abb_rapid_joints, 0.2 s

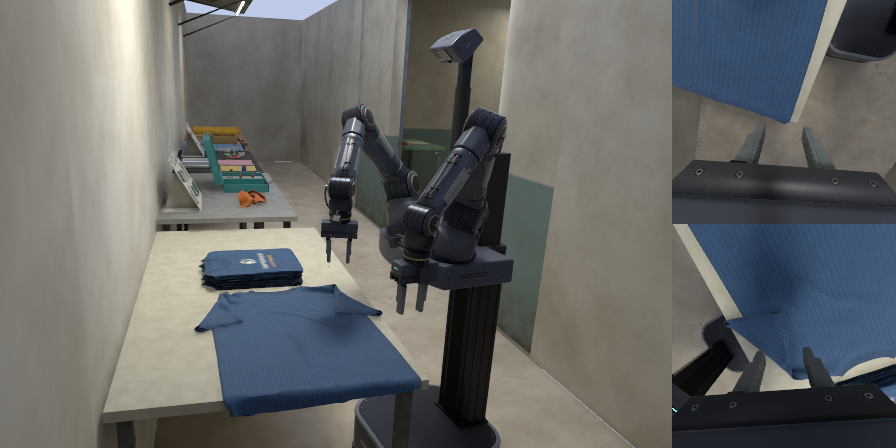R joints -33 52 7 90 -27 54 -9, 423 74 178, 0 0 -100, 91 -41 0, 48. L joints 40 23 5 99 -23 46 -107, 391 472 176, 5 0 -100, -99 -9 -5, 47. Torso joints 591. Base. Camera 1030 1533 706, -36 -90 -26, -93 37 4
T_ROB_R: MoveAbsJ [-33.0,52.4,6.9,90.2,-26.8,53.7,-8.7], vmax, fine, tool0;
T_ROB_R: g_MoveTo 48.1;
T_ROB_L: MoveAbsJ [39.8,22.9,4.5,99.2,-22.6,46.0,-106.8], vmax, fine, tool0;
T_ROB_L: g_MoveTo 47.1;
Set_torso [591.1];
Set_base [0.0,0.0,0.0];

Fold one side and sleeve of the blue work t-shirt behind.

T_ROB_R: MoveAbsJ [-31.6,56.3,7.9,89.8,-29.2,50.7,-14.3], vmax, fine, tool0;
T_ROB_R: g_MoveTo 44.1;
T_ROB_L: MoveAbsJ [43.5,25.9,5.3,99.7,-24.2,41.6,-115.7], vmax, fine, tool0;
T_ROB_L: g_MoveTo 42.1;
Set_base [0.0,-0.1,0.0];
